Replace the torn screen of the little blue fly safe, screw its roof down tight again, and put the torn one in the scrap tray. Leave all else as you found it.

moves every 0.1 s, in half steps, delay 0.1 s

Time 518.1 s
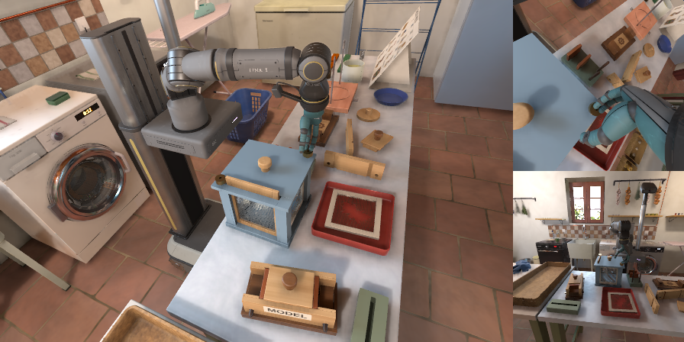C542 R519609389471585456548552571047t512508605i519566605m505568605e450561415

R484512515500670503500i502509500m501505501e476464512
R488512517500668503500i502509500e477462517
R491512520501668501500i502510500m501504501
R498512521501668501500i503510500m501504501
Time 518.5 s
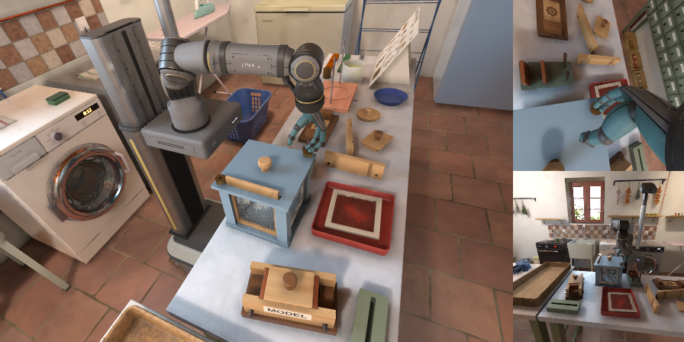C542 R517609392448585495585552507048t512508605i519568605m505570605e446556416

R503514520503670503500i503510500
R508514520503670503500e502464531
R512514519503668503500i503510500e508470531
R517514514504668501500e512476530
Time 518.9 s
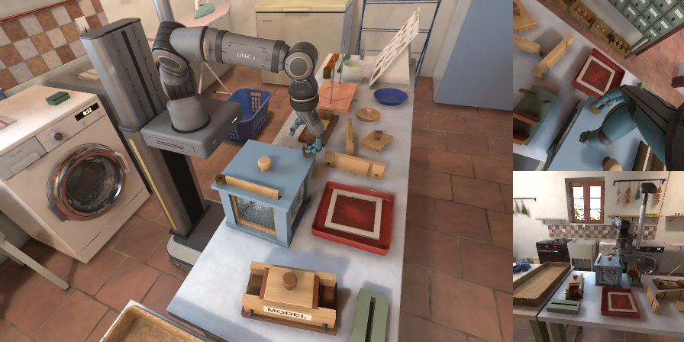C542 R518609396465586537559551438050t512508605i520569605m506572605e445549421

R518514510504668501500m501502502e521480530
R520514506504668501500i503510499e525488526
R521516502504670501500m500502502
R521516496506670500500i502511499
